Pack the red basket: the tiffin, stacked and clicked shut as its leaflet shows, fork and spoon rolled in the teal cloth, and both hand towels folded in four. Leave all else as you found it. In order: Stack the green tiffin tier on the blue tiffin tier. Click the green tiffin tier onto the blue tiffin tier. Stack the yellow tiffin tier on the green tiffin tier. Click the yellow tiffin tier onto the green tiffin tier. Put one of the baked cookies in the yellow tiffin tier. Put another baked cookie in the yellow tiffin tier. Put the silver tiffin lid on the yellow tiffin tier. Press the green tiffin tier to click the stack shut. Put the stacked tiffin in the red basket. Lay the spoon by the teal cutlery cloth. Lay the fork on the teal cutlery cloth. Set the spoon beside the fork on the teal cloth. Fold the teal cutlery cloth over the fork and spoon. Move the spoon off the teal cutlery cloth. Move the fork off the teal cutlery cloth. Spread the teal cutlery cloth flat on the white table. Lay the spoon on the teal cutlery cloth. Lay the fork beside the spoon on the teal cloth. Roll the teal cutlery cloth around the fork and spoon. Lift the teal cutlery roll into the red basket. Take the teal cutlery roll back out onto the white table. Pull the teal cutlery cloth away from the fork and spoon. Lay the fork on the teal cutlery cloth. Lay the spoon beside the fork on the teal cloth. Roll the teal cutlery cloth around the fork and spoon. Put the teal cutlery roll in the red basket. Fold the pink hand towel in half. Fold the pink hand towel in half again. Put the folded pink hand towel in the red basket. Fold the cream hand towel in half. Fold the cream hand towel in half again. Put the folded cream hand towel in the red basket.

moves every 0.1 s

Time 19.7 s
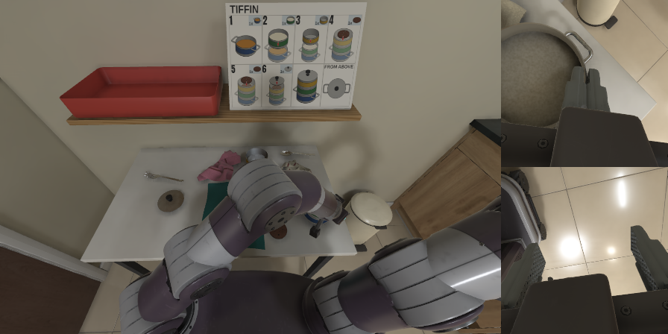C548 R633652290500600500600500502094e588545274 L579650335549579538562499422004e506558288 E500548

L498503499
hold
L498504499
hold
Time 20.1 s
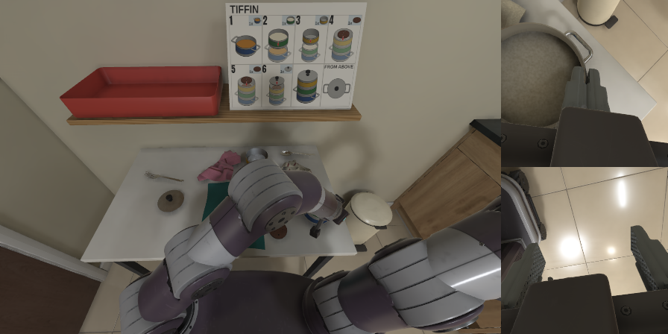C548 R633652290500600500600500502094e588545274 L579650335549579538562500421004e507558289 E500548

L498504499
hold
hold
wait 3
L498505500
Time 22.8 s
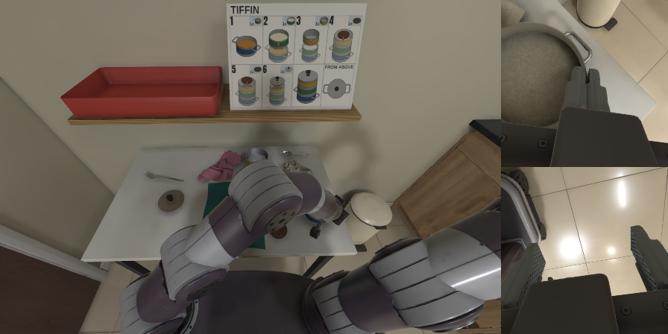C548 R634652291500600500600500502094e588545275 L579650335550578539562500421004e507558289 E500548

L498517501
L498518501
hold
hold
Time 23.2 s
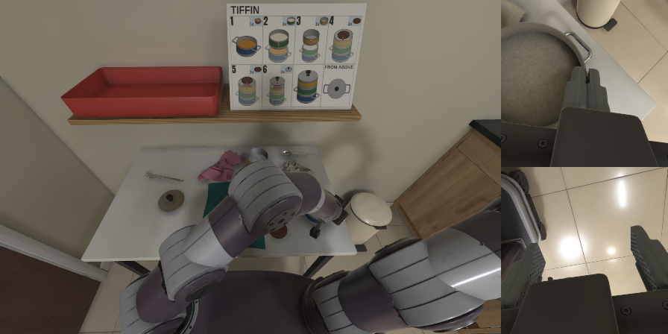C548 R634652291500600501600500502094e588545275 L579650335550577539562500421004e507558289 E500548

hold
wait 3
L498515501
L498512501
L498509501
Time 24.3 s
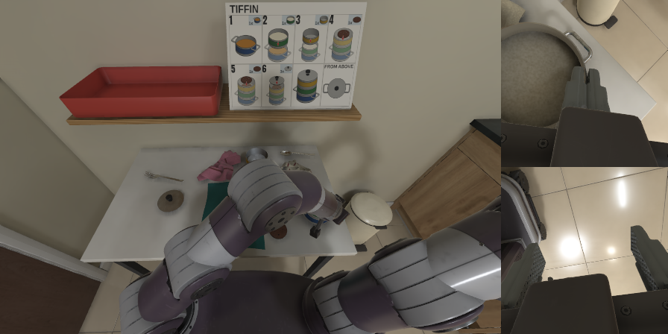C548 R633652290500600500600500502094e587545274 L579650335549579538562499421004e506558288 E500548

L498498500
L498498500
L499496500
hold
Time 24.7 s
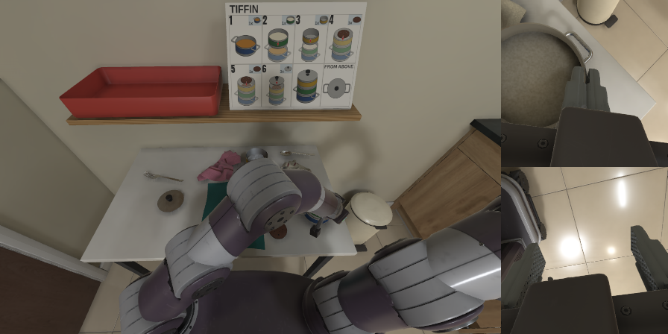C548 R633652290500600500600500502094e587545274 L578649335548579538562499422004e506557288 E500548

L499497499
hold
L499498500
L499498500
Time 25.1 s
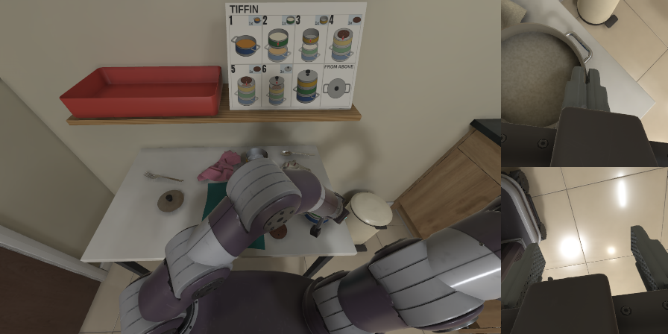C548 R633652290500600500600500502094e587545274 L578649335548579538562499422004e506557288 E500548

hold
hold
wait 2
L499496499
L499493499500500499500
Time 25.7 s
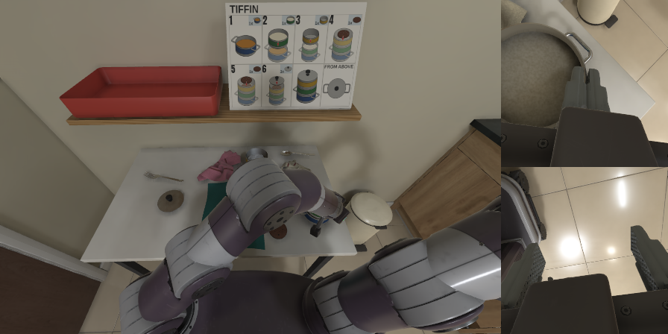C548 R633652290500600500600500502094e587545274 L578648335548579538562499422004e506557288 E500548

L499493499
L499495499
L499498499500499500500
L499501499
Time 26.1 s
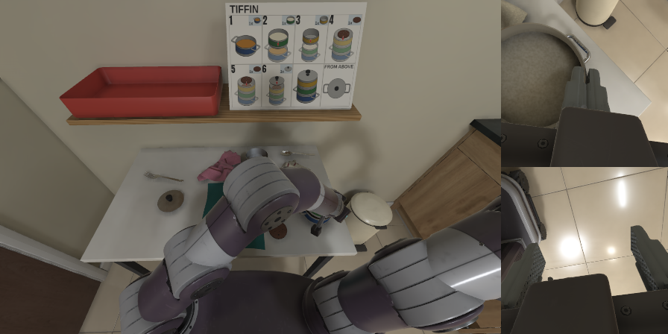C548 R633652290500600500600500502094e587545274 L579647335549579537562499422004e505556288 E500548

L499504499
L499505499
hold
hold
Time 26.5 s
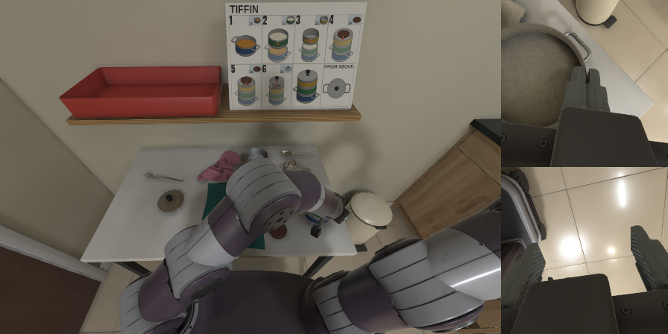C548 R633652290500600500600500502094e587545274 L579649334549579537563498422004e506557288 E500548

hold
L499500500
L499501500
hold
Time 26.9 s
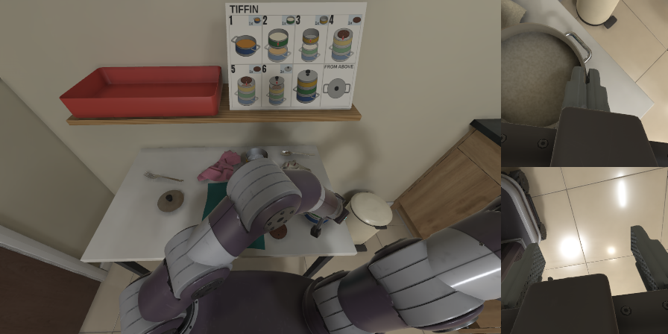C548 R633652290500600500600500502094e587545274 L579649335549579538563498422004e506557288 E500548

L499501499
L499501499
L498501499
L498501499
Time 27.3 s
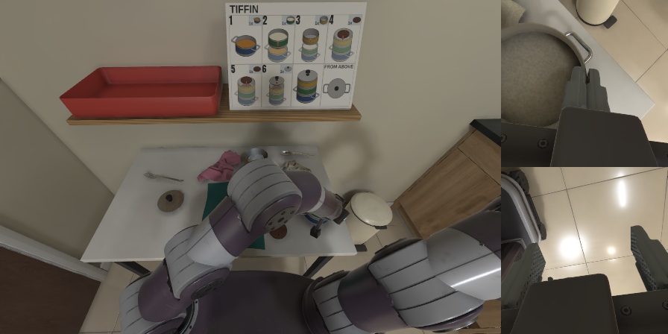C548 R633652290500600500600500502094e587545274 L579650335549579538563498422004e506558288 E500548

L498502499
hold
L499499499
hold
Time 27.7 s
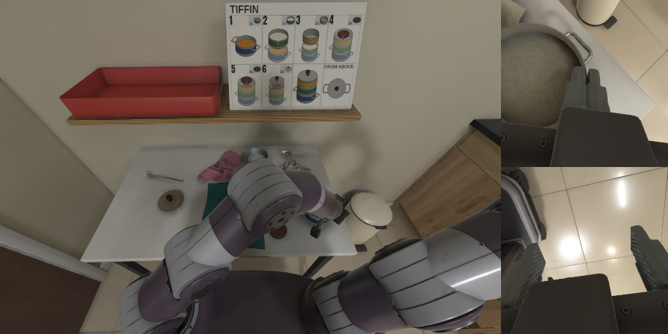C548 R633652290500600500600500502094e588545274 L579650335549579538563498422004e506558288 E500548

hold
hold
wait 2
L498500499500500500520
hold
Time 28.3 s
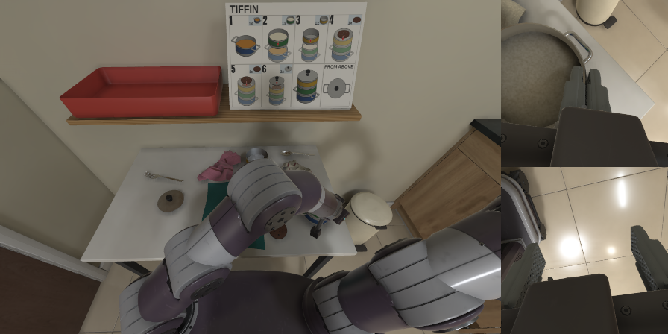C548 R633652290500600500600500502094e587545274 L579650335549579538563498422021e506558288 E500548

hold
hold
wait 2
L499499500
hold
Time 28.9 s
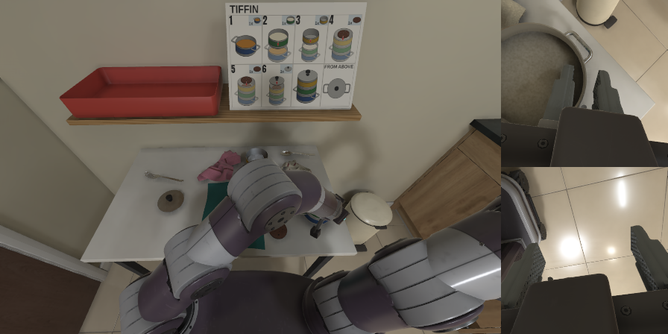C548 R633652290500600500600500502094e587545274 L579650335549579538563498422024e506558288 E500548

hold
hold
R499498500 L499493499501501499500
R499496500 L499486499
R499494499 L499479500502501498500
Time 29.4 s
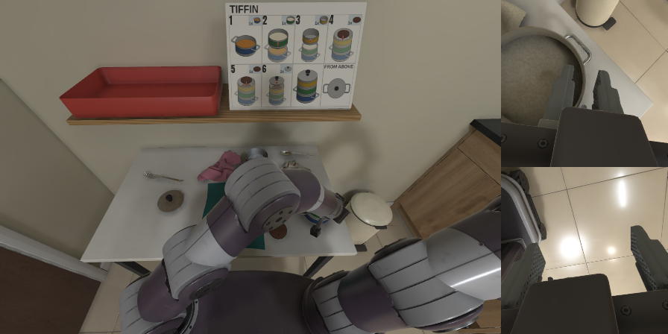C548 R633652290499600500600501502094e587545274 L578647335550578538562499422024e505556288 E500548

R499492499 L499477501503501498503
R499492500 L495482502503501498500
R499492501 L489489503502501498500
R498493503 L480493506502501498500
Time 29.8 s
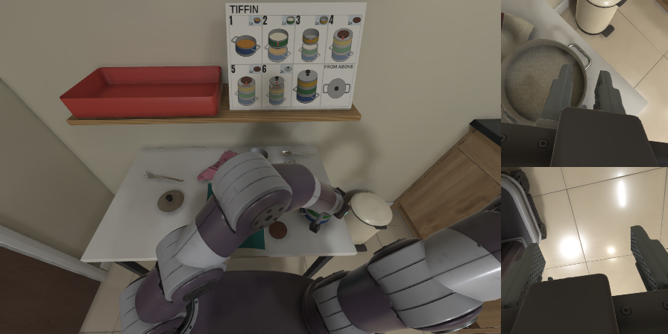C548 R633649291500600500600500502094e586544273 L577640336552575540561500421027e501552286 E500548

R497493504 L471495508502501498500
R496492505 L463496510501500497506
R496492505 L455499510501500498500
R495492506 L451502510
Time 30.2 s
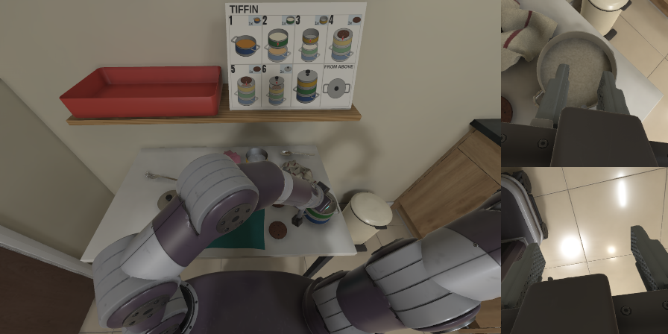C548 R632646293499600500600501502094e584542274 L563637340555572541560499420033e488552285 E500548

R495493508e498498501 L452502509500500500500e463509490
R495492509e496496502 L450502508499499501504e464508488
R491492510e493496502 L448503505497496503500e473498491
R488491511e491496502 L449503504496494505500e482486497
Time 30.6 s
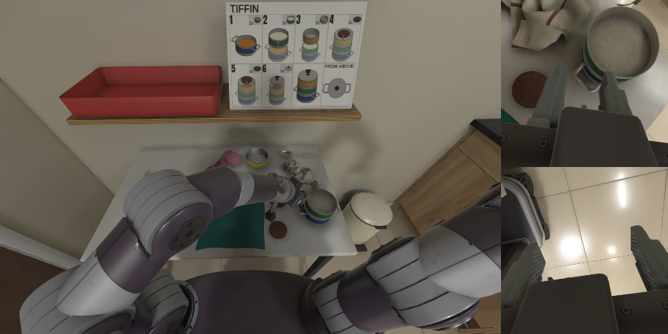C548 R630643296500600500600500502094e581541275 L546637343555573541561499421037e474554280 E500548

R485491513e488495502 L450504504495493506500
R482490514e485495502 L450504503494493506503
R478491515 L448504502494493506500
R476491516 L448504502494492506500
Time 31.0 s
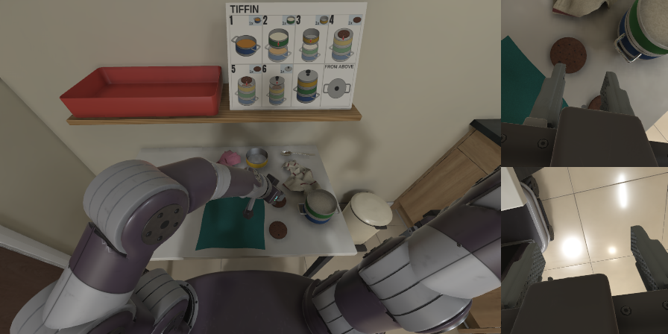C548 R622639302500600500600500502094e575539275 L523638345545580541569498428040e468548279 E500548

R474491517 L448504502494492506500
R474491517e491498500 L448505501494493506503e491484505
R473493517500501500500e484496500 L448505501494493506500e491486505
R473494517 L449505501494492506500
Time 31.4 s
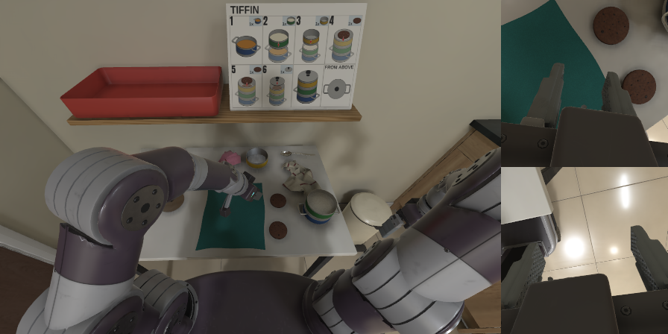C548 R613637308500600500600500502094e569537276 L505639346536585539575498434043e463542279 E500548

R473495517 L450505501495492506500
R475496516 L451504500494493506500
R477498516 L451504500493491505500
R478499515 L452504500492490504503
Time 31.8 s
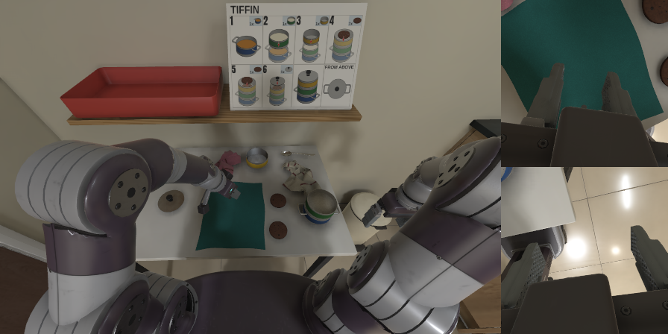C548 R603635315500600500600500501094e564536276 L485640347526590535582499443043e459540280 E500548

R478499515 L453505500492489504500
R478499515 L454505500492489504504
R479500515 L454505500492488503500
R479500515 L454505500491488503500
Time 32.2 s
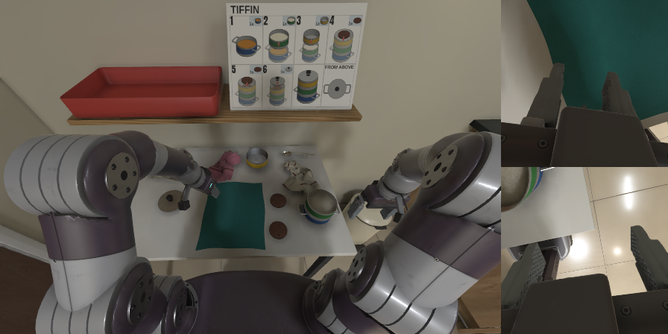C548 R594635322500600499600500501094e561536277 L465642348517594528590497456043e454539283 E500548

R479500515 L455505500491489503500
R479500515 L456505500492489504500
R479500515 L456505500492489504500
R479500514 L457505500492489503500
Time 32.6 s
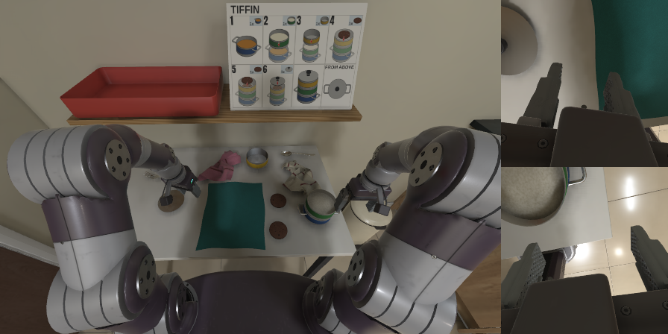C548 R584636329500600499600500501094e559536280 L444644348509598518596496474047e449541288 E500548

R479500514 L458505500492489503500
R479500514 L458505499492489503503
R479500515 L458505499491489503500
R480501514 L460506499491489503500
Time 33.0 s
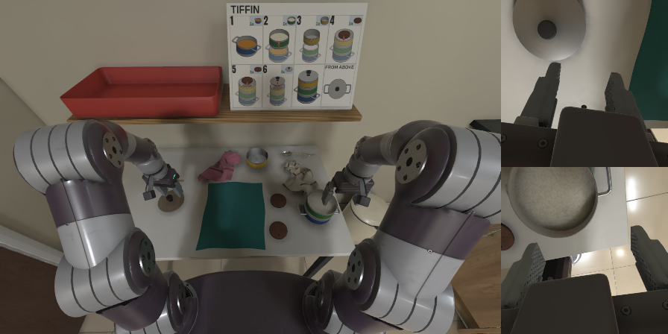C548 R575636335500600499600500501094e557537283 L427645349503600507599497490050e442544295 E500548

R483501512 L467505500493490503500
R487500508 L476504500495493502500
R493500504 L488502499
L496500498
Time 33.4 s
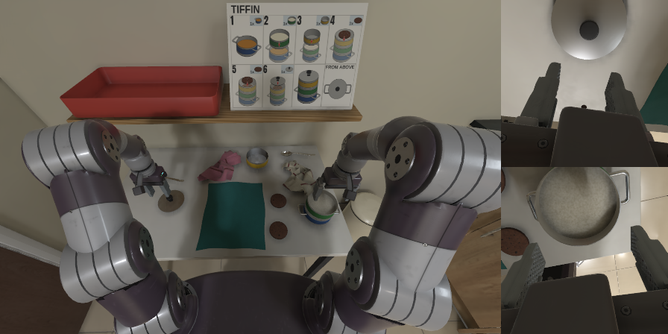C548 R569636339500600499600500501094e556538285 L416647349501600500600499500050e437548299 E500548

hold
hold
L501500500500499500500
hold
